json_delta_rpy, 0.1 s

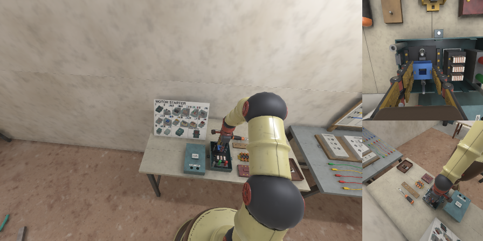R 584 -136 71, -1 0 -100, -99 17 1, 41. Base. Camera 58 185 972, 66 -4 -75, -6 -100 0

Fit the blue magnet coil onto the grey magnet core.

{"arm": {"position": {"x": 0.1, "y": -0.1, "z": -4.2}, "grip": 0.23}}
